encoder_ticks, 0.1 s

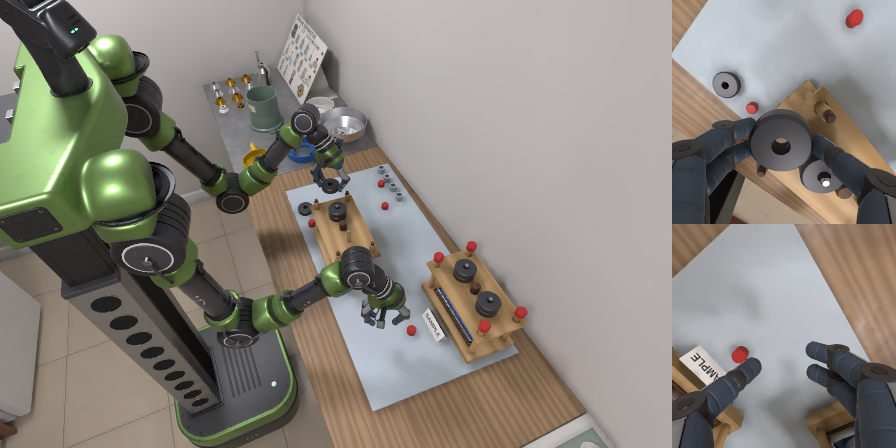R joints 14 5 121 -12 -87 -165, 500 -349 131, 0 0 -100, -85 53 0, 41, tips 0 -30 146, 12 29 147, -12 28 146. L joints -9 19 119 27 -104 151, 536 98 216, 0 1 -100, 61 -79 0, 48, tips 0 32 145, 12 -33 146, -12 -34 147. Torso joints 616. Base. Camera 230 -763 1085, 22 61 -76, 92 -38 -4
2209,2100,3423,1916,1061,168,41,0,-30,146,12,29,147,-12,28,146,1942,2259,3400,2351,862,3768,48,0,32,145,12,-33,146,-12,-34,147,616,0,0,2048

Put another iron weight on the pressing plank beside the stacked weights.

2209,2100,3424,1917,1061,168,42,0,-30,146,12,29,147,-12,28,146,1843,2304,3398,2298,849,3847,33,0,8,137,12,-13,141,-12,-12,142,616,0,0,2048
